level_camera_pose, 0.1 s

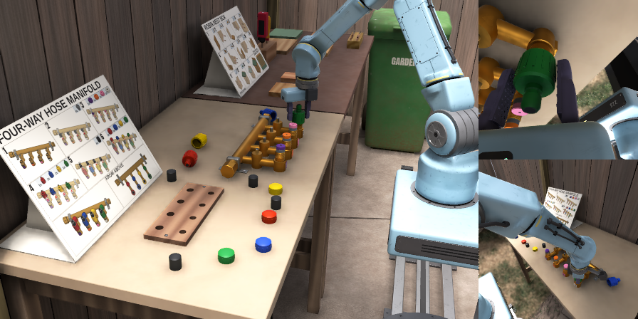R 203 591 1540, -1 100 0, 94 1 34, 47. Camera 662, 0 44 90, 100 0 0
R551648635499600500594501534047

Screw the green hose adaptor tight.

R550648635499600500589501546029
